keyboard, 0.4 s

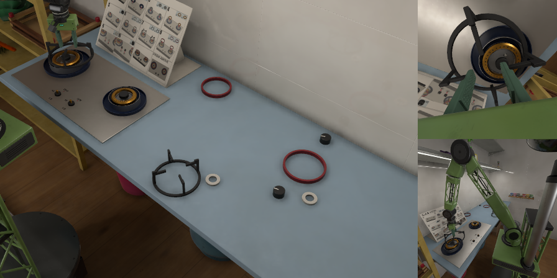R -593 1085 1683, 1 100 0, -100 1 3, 53. Base. Camera 2077, 0 70 72, 100 0 0

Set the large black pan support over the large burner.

> z4 B -1 -10 4.5
